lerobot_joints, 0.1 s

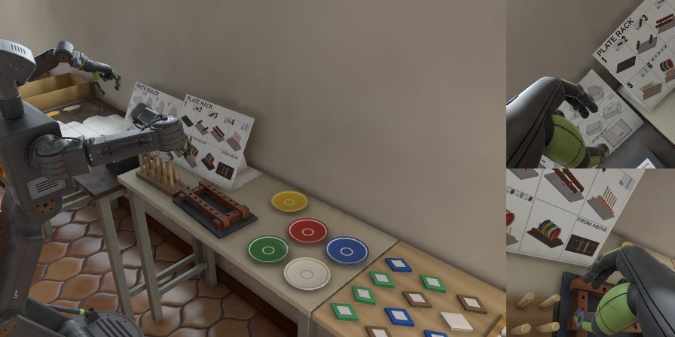R joints 96 30 -99 109 -125 91 -75, 511 -110 173, 2 -1 -100, 91 -41 2, 36, tips 15 21 124, 24 72 125, 6 72 125, -10 40 66, -22 39 60. L joints 95 73 -68 116 81 -72 30, 481 291 346, 17 -5 -98, -95 25 -18, 44, tips 15 -17 124, 24 -76 126, 6 -76 125, -10 -40 66, -22 -39 59. Torso joints 472. Base. Camera -357 -1463 998, 59 64 -49, 72 -69 -3
{"right_j1.pos": 95.7, "right_j2.pos": 30.0, "right_j3.pos": -99.3, "right_j4.pos": 108.7, "right_j5.pos": -124.7, "right_j6.pos": 91.4, "right_j7.pos": -75.3, "right_grip.pos": 38, "right_thumb_x.pos": 15.0, "right_thumb_y.pos": 21.3, "right_thumb_z.pos": 124.4, "right_index_x.pos": 23.7, "right_index_y.pos": 72.5, "right_index_z.pos": 125.4, "right_middle_x.pos": 6.1, "right_middle_y.pos": 72.3, "right_middle_z.pos": 124.9, "right_ring_x.pos": -9.7, "right_ring_y.pos": 40.3, "right_ring_z.pos": 66.2, "right_little_x.pos": -21.5, "right_little_y.pos": 39.2, "right_little_z.pos": 59.9, "left_j1.pos": 95.4, "left_j2.pos": 73.0, "left_j3.pos": -67.7, "left_j4.pos": 115.6, "left_j5.pos": 80.7, "left_j6.pos": -72.4, "left_j7.pos": 30.1, "left_grip.pos": 46, "left_thumb_x.pos": 15.0, "left_thumb_y.pos": -17.4, "left_thumb_z.pos": 124.0, "left_index_x.pos": 23.8, "left_index_y.pos": -76.2, "left_index_z.pos": 125.5, "left_middle_x.pos": 6.4, "left_middle_y.pos": -76.4, "left_middle_z.pos": 125.0, "left_ring_x.pos": -9.7, "left_ring_y.pos": -39.9, "left_ring_z.pos": 65.9, "left_little_x.pos": -21.5, "left_little_y.pos": -39.4, "left_little_z.pos": 59.3, "t1.pos": 472.2, "forward.pos": 0.0, "left.pos": 0.0, "turn_left.pos": 0.0}

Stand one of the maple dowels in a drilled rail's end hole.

{"right_j1.pos": 92.8, "right_j2.pos": 24.4, "right_j3.pos": -100.0, "right_j4.pos": 103.6, "right_j5.pos": -125.4, "right_j6.pos": 92.2, "right_j7.pos": -71.4, "right_grip.pos": 38, "right_thumb_x.pos": 15.1, "right_thumb_y.pos": 21.3, "right_thumb_z.pos": 124.3, "right_index_x.pos": 23.6, "right_index_y.pos": 72.4, "right_index_z.pos": 125.8, "right_middle_x.pos": 6.1, "right_middle_y.pos": 72.1, "right_middle_z.pos": 124.8, "right_ring_x.pos": -9.7, "right_ring_y.pos": 40.3, "right_ring_z.pos": 66.3, "right_little_x.pos": -21.4, "right_little_y.pos": 39.2, "right_little_z.pos": 60.0, "left_j1.pos": 95.5, "left_j2.pos": 73.0, "left_j3.pos": -67.6, "left_j4.pos": 115.8, "left_j5.pos": 80.7, "left_j6.pos": -72.5, "left_j7.pos": 30.2, "left_grip.pos": 46, "left_thumb_x.pos": 14.9, "left_thumb_y.pos": -17.6, "left_thumb_z.pos": 124.0, "left_index_x.pos": 23.7, "left_index_y.pos": -76.4, "left_index_z.pos": 124.6, "left_middle_x.pos": 6.4, "left_middle_y.pos": -76.4, "left_middle_z.pos": 124.9, "left_ring_x.pos": -9.8, "left_ring_y.pos": -39.8, "left_ring_z.pos": 65.9, "left_little_x.pos": -20.8, "left_little_y.pos": -38.9, "left_little_z.pos": 59.5, "t1.pos": 472.2, "forward.pos": 0.1, "left.pos": -0.3, "turn_left.pos": 0.0}
